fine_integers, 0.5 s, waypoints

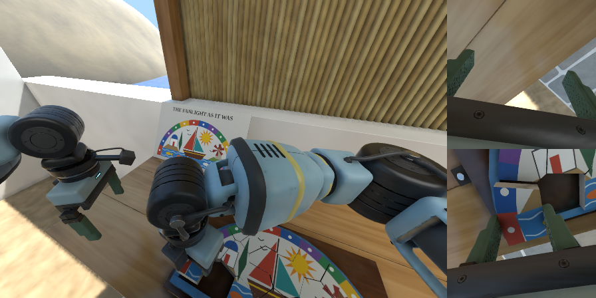R 357 74 66, 0 0 -100, -47 -88 0, 51. L 427 298 111, 0 0 -100, -97 -22 0, 110. Base. Camera 228 6 428, 83 6 -55, 7 -100 0
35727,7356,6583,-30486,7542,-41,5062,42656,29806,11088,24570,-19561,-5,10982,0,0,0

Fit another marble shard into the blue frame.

35642,7239,6036,-30472,7516,-33,2588,42650,29798,11098,24570,-19559,4,10982,9,0,0
